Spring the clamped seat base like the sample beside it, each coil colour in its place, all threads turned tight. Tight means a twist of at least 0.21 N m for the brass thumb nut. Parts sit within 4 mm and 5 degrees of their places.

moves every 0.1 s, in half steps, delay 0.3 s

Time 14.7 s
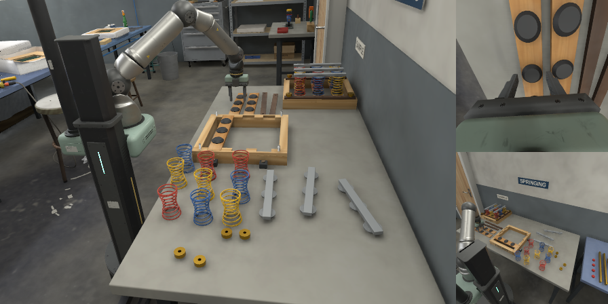C529 R502652659500600500598500482058e453539606

R500512500
R500510500
R500510500
R500510500
R500510498
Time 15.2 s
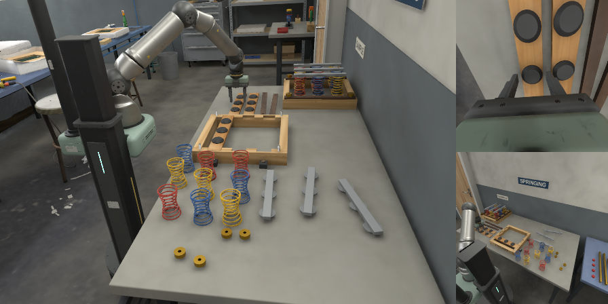C529 R502654659500600500598500482058e454540607

R500512500
R500512500
R500510500
R500506500
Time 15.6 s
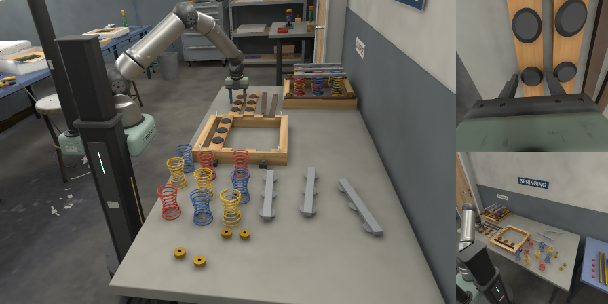C529 R502656659500600500598500482058e454542607

hold
hold
R500500500500500500460
R500500500500500500460
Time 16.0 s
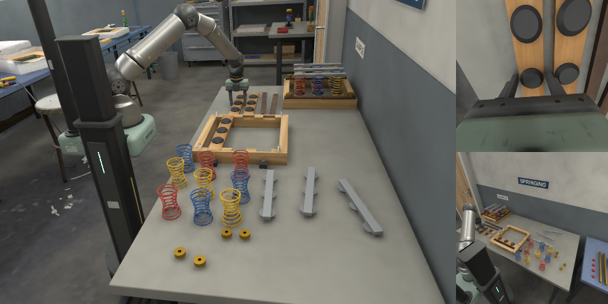C529 R502658659500600500598500482058e455542608

R500500500500500500490
R500500500500500500490
R500500500500500500490
hold
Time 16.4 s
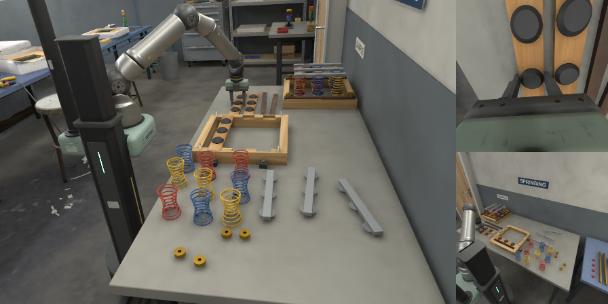C529 R502658659500600500598500482049e455542608

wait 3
R500486498
R501470494
R501444478
R502426456
R502428426
R504444404
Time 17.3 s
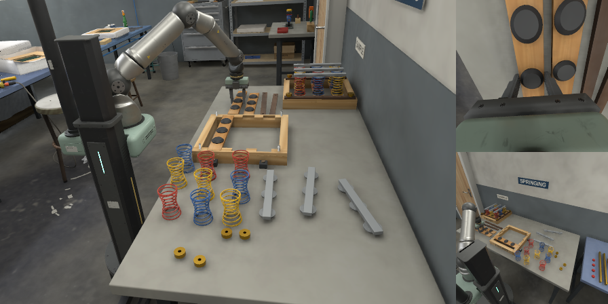C529 R502652657500600500598500482049e453538605

R505468392
R506486388
R504498385
R504500385
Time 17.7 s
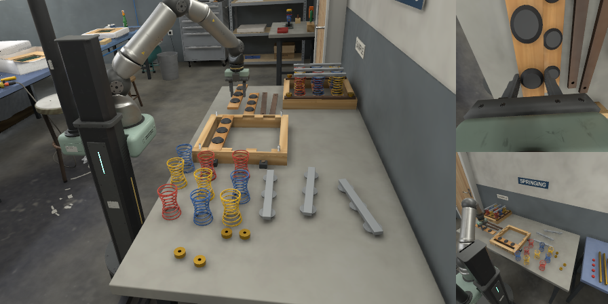C529 R503640637500600500598500482049e448526591

R504498385500498500500
R506498384
R504500383e493488438
R506500386
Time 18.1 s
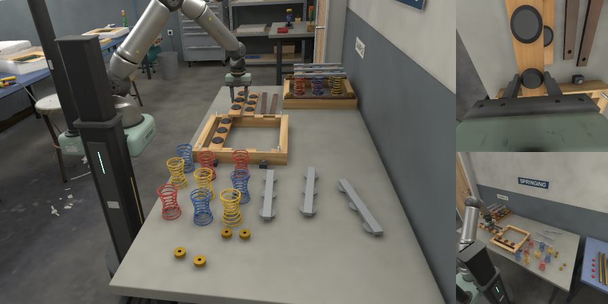C529 R504639612500600500599500483049e445521578

R504498385
R504498387
R504500387
R506502390
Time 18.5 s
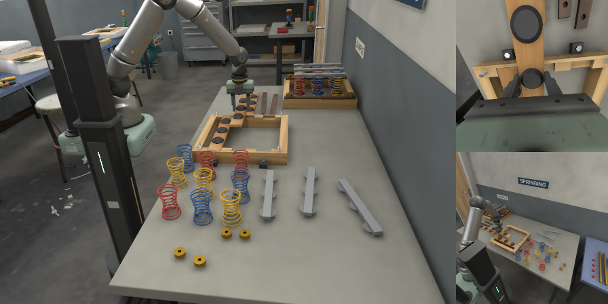C529 R505639587500600500599500483049e443518565

R505512406
R502522426
R501522448498498500500
R501516468
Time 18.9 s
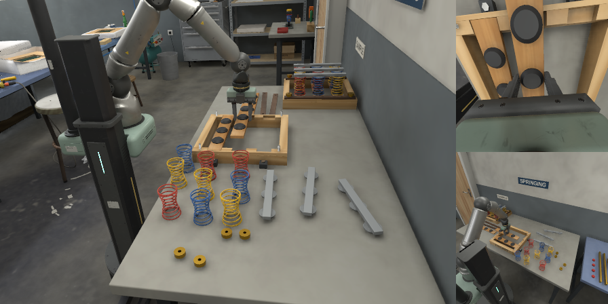C529 R506641563500600501599500483049e442519555

R502508486
hold
hold
hold
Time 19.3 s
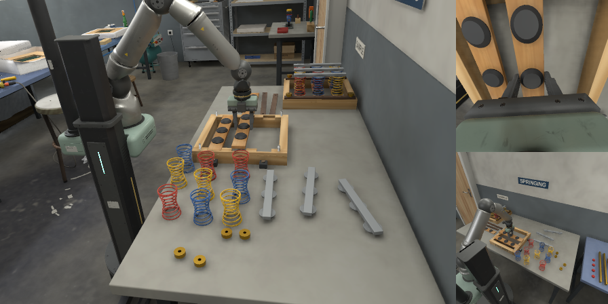C529 R507644555500600500599500484049e444521551

R500502500
R500504500
R500508502502500502500
R500510502
R500510500
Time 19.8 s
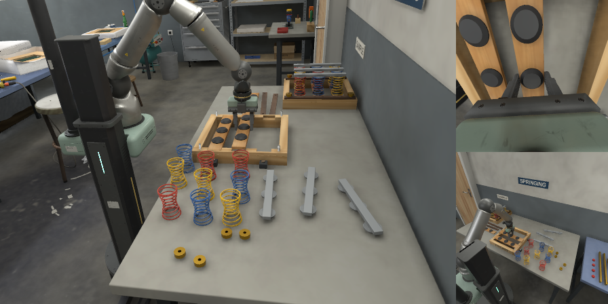C529 R507645555500600500599500484049e444521551

R500510500
R498510500498502500500
R500510500
R500506500500500500500
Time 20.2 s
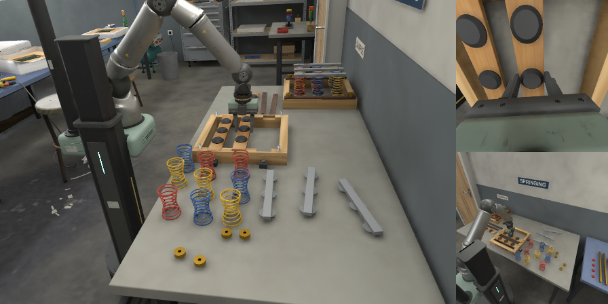C529 R507647555500600501599501484049e446522551

hold
hold
R500502500502500500512
hold
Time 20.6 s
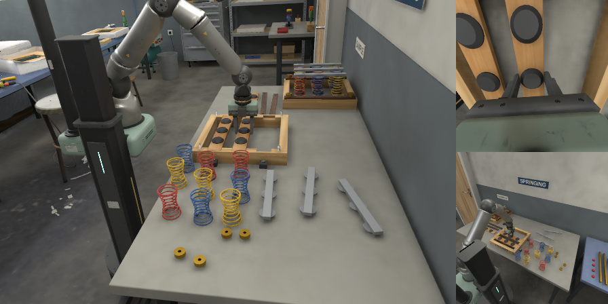C529 R507649555500600500599500484049e446523551

R500500500
R500498502500500500500
R501492508
R503480521
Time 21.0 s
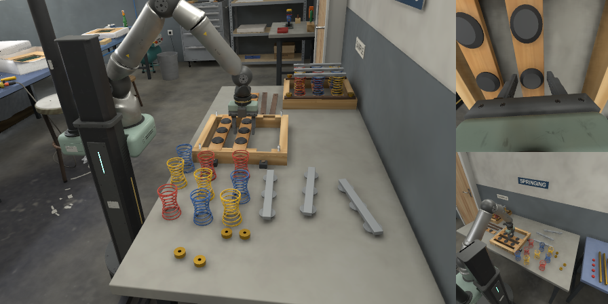C529 R507649555499600500599501484061e446523551

R506466543
R508454572
R511460594
R515476609e506500545
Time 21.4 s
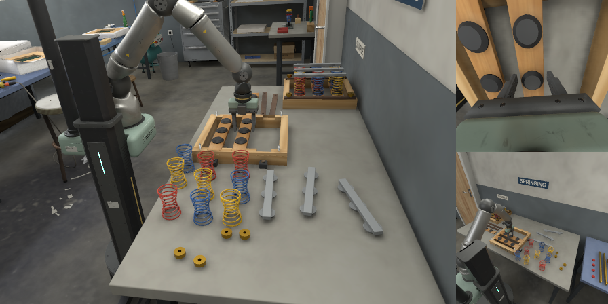C529 R507645560500600500599501484061e445521554

R516492613500500500503e516510547
R514500615e519514551
R514500617e520516555
R516500617e522520558
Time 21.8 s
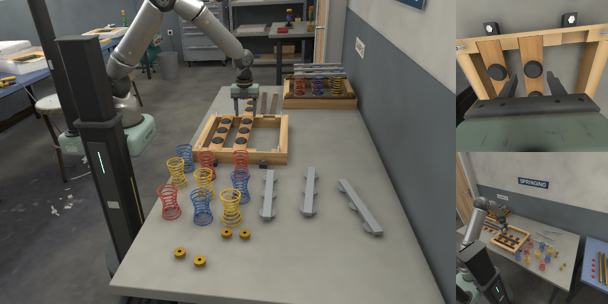C529 R510639583500600500599501484065e445520564

R516500617e522524558
R514502617e520528557
R514502617e520532559
R516502615
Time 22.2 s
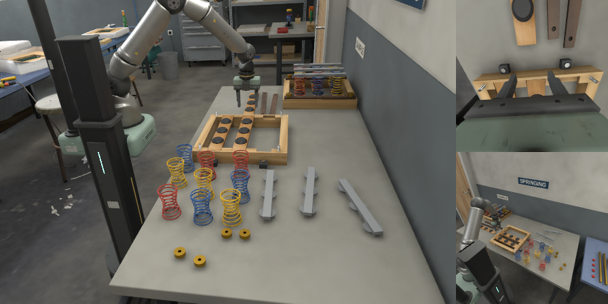C529 R513639609499600500599501484064e450525576

R516516615
R514536613
R511548605
R512550589500500498500
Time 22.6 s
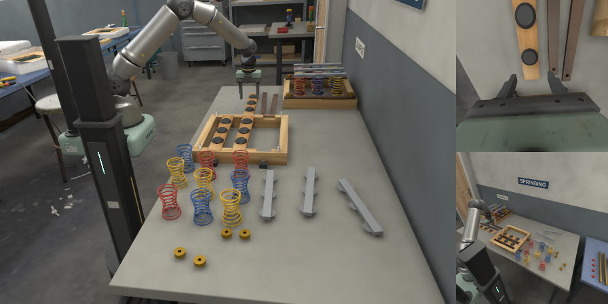C529 R517640635499600500599501484064e455533590

R509542566
R506528541
R503512521
R501504508
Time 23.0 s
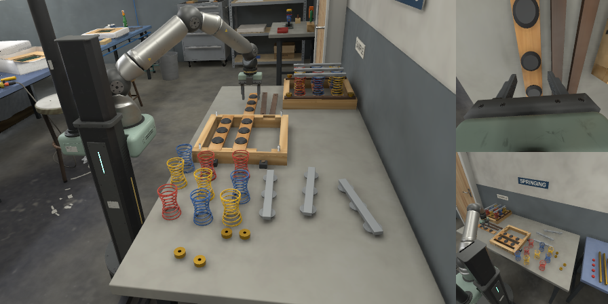C529 R519651654500600500599500484064e459547604

hold
hold
R500502500
R500508500
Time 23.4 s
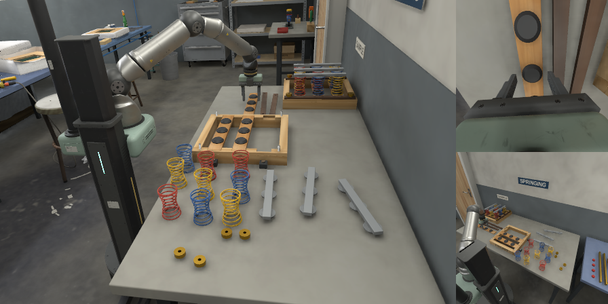C529 R519652657500600500599500484064e460549606

R500512500
R500512498
R500510498
R500510500
R500510500
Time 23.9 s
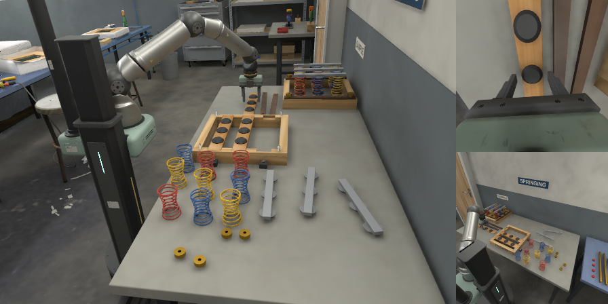C529 R519654657500600500599500484064e460550606

R500510500
R500512500
R500512500
R500508500
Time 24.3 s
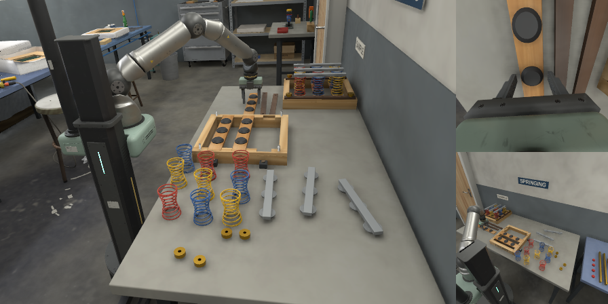C529 R519656657500600500599500484064e461551606

R500504500
hold
R500500500500498500460
R500500500500498500460
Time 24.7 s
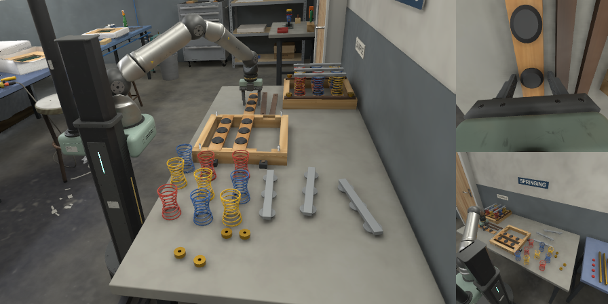C529 R519658657500600500599500484064e461552606

R500500500500500500460
R500500500500500500490
R500500500500500500490
R500500500500500500490
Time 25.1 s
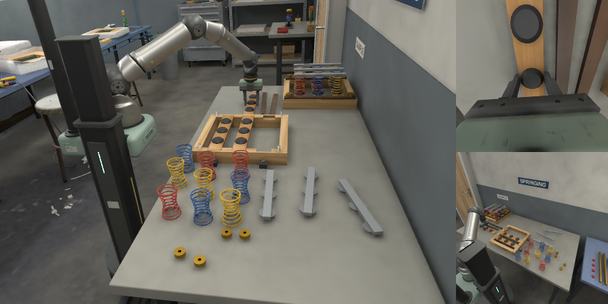C529 R519658657500600500599500484049e461552606

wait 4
R502486486
R503466468
R506440440
R508422418
R508420398
R510434388
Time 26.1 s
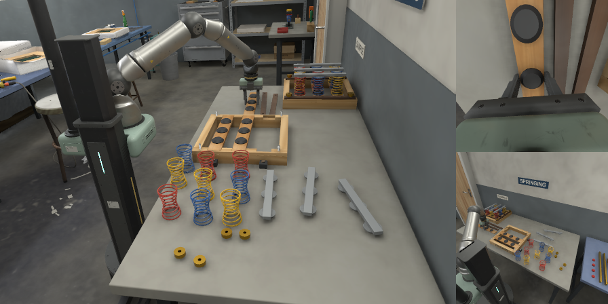C529 R520654652500600500599500484049e460546601

R511460382e488458426
R511482380
R511494378
R511498378
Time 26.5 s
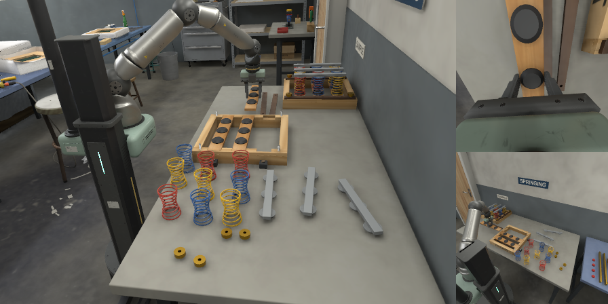C529 R522638629501600500599500484049e456533585

R511498376
R509500378
R511498378
R511500378
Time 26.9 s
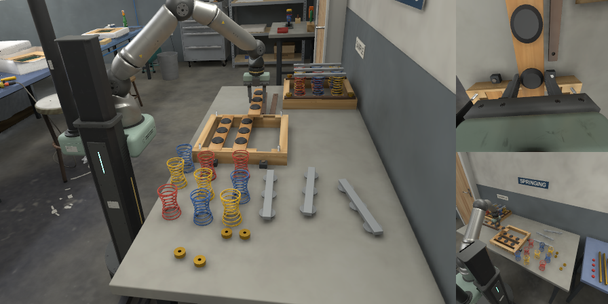C529 R524637602500600500599500485049e454529572

R511502378
R510506384500502500500
R509520396e506516446
R506534414e513524453
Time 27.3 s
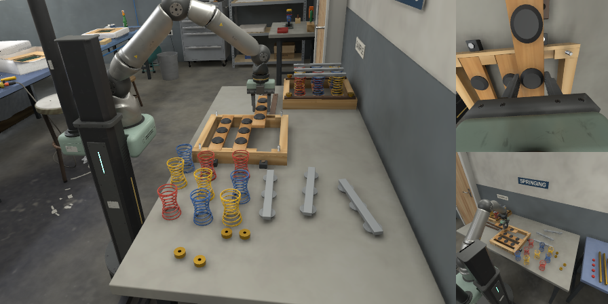C529 R527637575500600500599500485049e453528559

R504534442e512522469
R505520466
R502508484498500500500
R501502496
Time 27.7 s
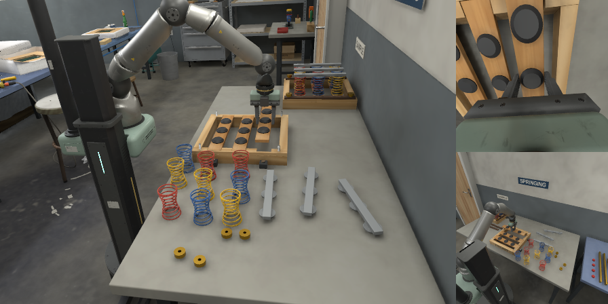C529 R528643554500600501599500484049e455532549

hold
hold
hold
R500502500
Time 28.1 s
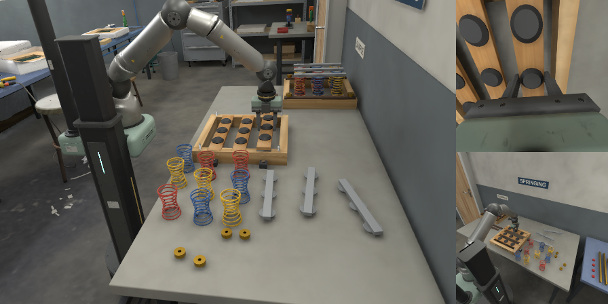C529 R529645551500600500599500484049e455533549

R500508500
R500510500
R500510500502498500500
R500510500
R500510500500500500500
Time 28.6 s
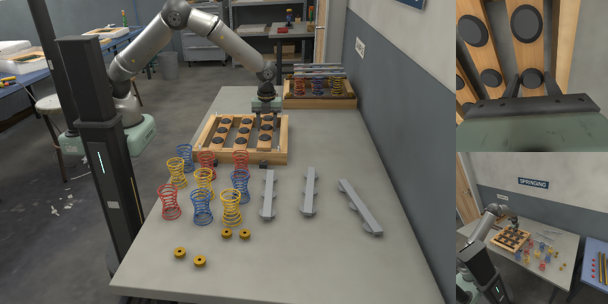C529 R529646551500600500599500484049e456534549

R500510502
R500508500
hold
hold
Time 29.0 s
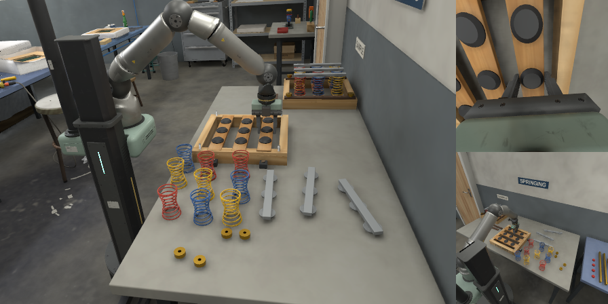C529 R529648552500600500599500484049e457535548

R498502500500500500512
hold
R500500500
hold
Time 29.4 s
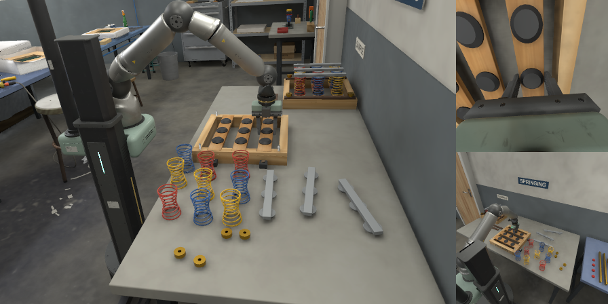C529 R529649551500600500599500484060e457535548

R502498502
R502486514
R506472531
R510452558
R515444583
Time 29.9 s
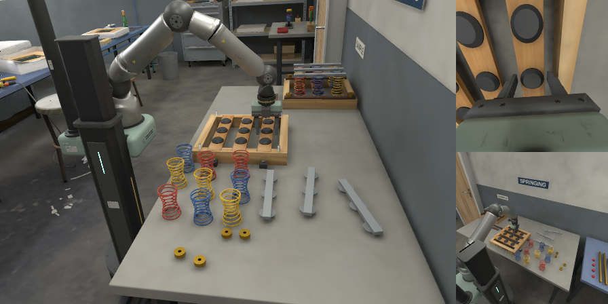C529 R529649552500600500599500484061e457535549

R520456604
R522478614500502500479
R522492616
R522498618
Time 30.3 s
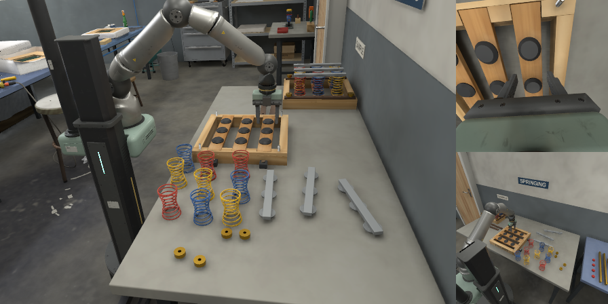C529 R531638567500600500599500484061e456531558

R522500616
R522502616
R522500616e524540556
R522500616500502500500
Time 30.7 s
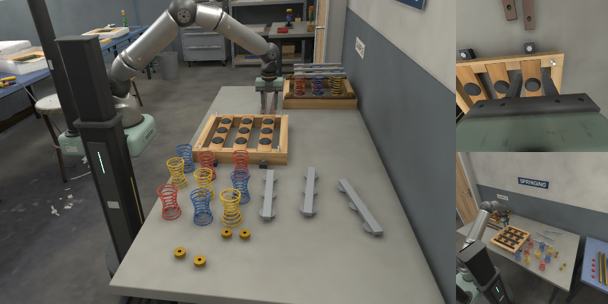C529 R536636592500600500599500483040e460536571

R522500616
R522504618
R521514612
R520526602
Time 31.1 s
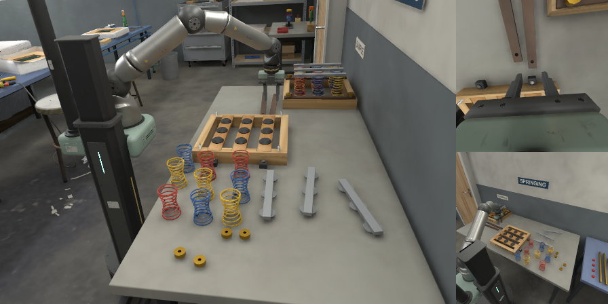C529 R542636621500600500598500483040e465546585

R517546583
R511564562
R507564537
R504552517
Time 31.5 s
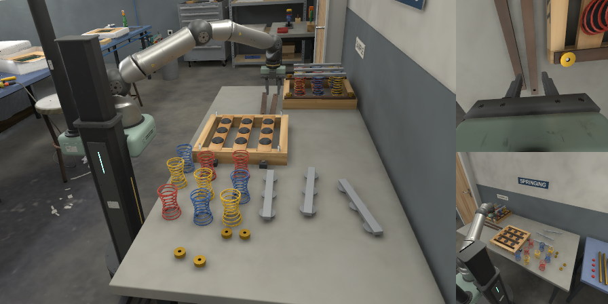C529 R545640642499600500598500483040e469564600

R503534505
R502520502
hold
R500502500
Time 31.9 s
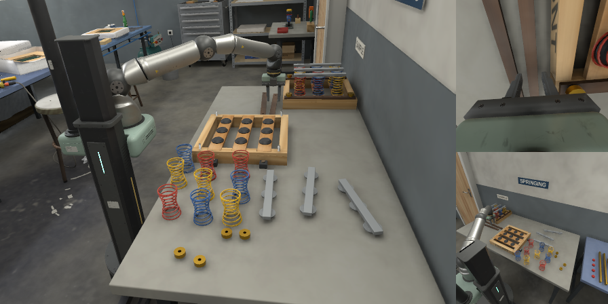C529 R547653648500600500598500483040e470575605

hold
hold
R500502500
R500506498500502500500
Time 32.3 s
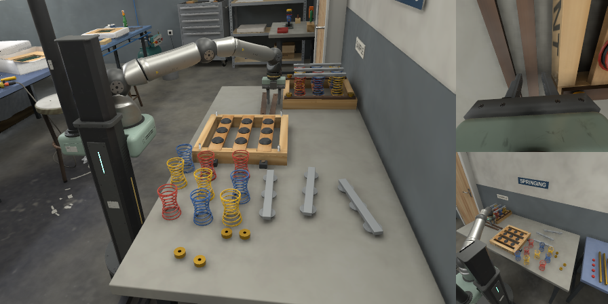C529 R547655649500600500598500483040e470575605

R500510498
R500510500
R500510500
R500510500
R500508500
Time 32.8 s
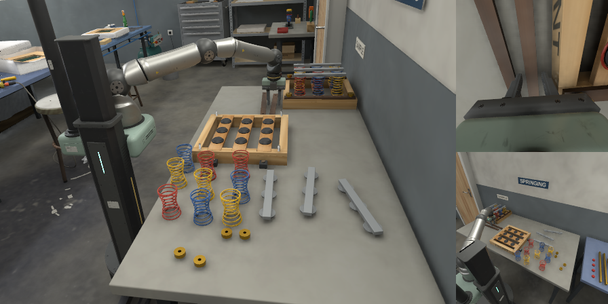C529 R547657648500600500598500482040e471576605

R500504500
R500502500
R500502500500500500460
hold
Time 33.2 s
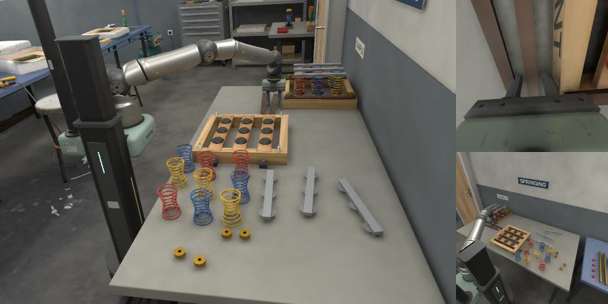C529 R547658649500600500598500482040e471577605

hold
hold
hold
hold
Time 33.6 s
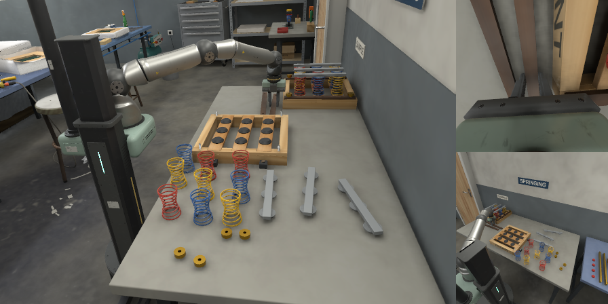C529 R547658649500600500598500482025e471577605

R500484500
R498464500
R495434493500506500500
R490414482500516500500
R476410458500538500500
R459424434500558500500
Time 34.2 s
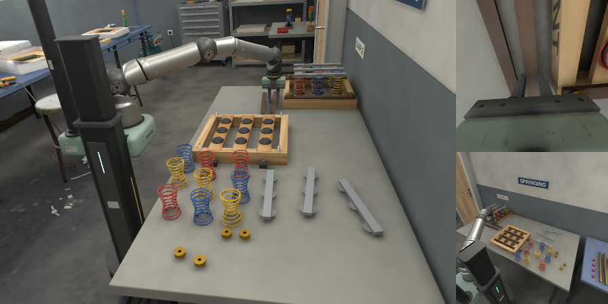C529 R546651648500600500598500480025e470572604

R446450414500568500500
R439478403500572502500
R434494396500574502500e453410449
R432498393500574502500
